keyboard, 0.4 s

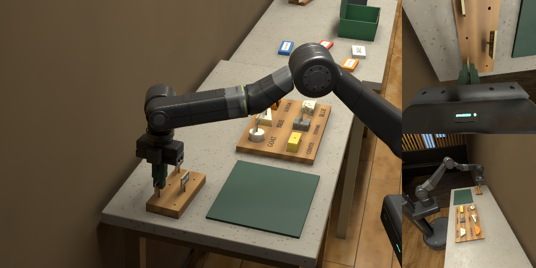R -80 924 1441, -1 100 -3, 93 0 -37, 5. Base. Camera 991, 1 48 88, 100 -3 0

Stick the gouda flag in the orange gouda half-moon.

> r10 s1 x5
